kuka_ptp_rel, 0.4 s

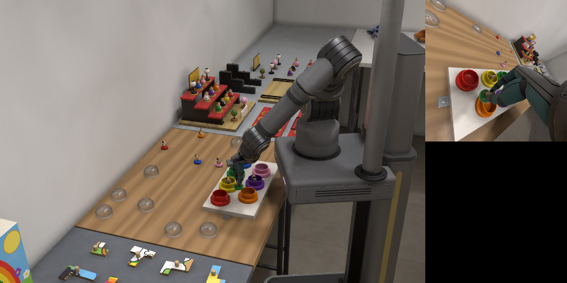R joints -98 38 -64 143 -1 32 111, 306 41 105, 0 0 -100, 28 -96 0, 3, tips 12 29 105, 13 51 106, 6 37 59. Torso joints 553. Base. Camera 418 1363 936, -2 -89 -46, -100 4 -3

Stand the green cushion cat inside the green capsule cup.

PTP_REL {A1 20.03, A2 1.73, A3 -1.02, A4 0.83, A5 1.20, A6 -4.21, A7 -5.92}
GRIP(0.0)
